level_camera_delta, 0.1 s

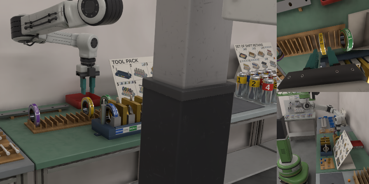R -211 445 1651, 0 100 0, 83 0 55, 32. Base. Camera 584, 1 26 97, 100 -5 0

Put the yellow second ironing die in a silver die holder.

R500522500500500500500 B500500500
